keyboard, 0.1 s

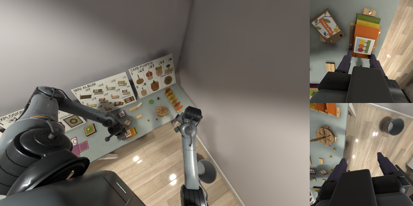R 183 697 180, 0 100 0, 79 0 -62, 94. L -254 892 145, 2 100 -5, 46 -5 -89, 55. Base. Camera 924, 0 90 44, 100 0 0

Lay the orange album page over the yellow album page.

L> f2 x11
